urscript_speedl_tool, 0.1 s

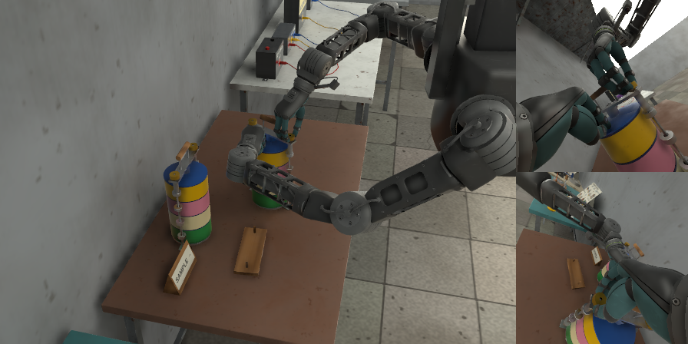R 87 849 1382, -1 100 1, -78 0 -63, 20, tips 15 30 124, 24 64 125, 7 64 125, -10 42 57. L -4 889 1385, 12 73 67, -13 68 -72, 0, tips 15 -46 120, 24 -49 125, 6 -52 126, -10 -41 63. Base. Camera 1125, -1 58 81, 100 1 0

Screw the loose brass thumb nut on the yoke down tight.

speedl(in_tool([0.000, 0.000, 0.000, -0.01, 0.00, -0.13]), a=5) # right
rq_move(243) # right
set_thumb([0.003, -0.029, 0.017]) # right
set_index([0.005, 0.014, 0.005]) # right
set_middle([0.001, 0.014, 0.009]) # right
set_ring([0.000, 0.000, 0.000]) # right
speedl(in_tool([0.000, 0.000, 0.000, 0.00, 0.00, 0.00]), a=5) # left
rq_move(255) # left
set_thumb([0.000, 0.000, 0.000]) # left
set_index([0.000, 0.000, 0.000]) # left
set_middle([0.000, 0.000, 0.000]) # left
set_ring([0.000, 0.000, 0.000]) # left
set_base([0.000, 0.000, 0.00])
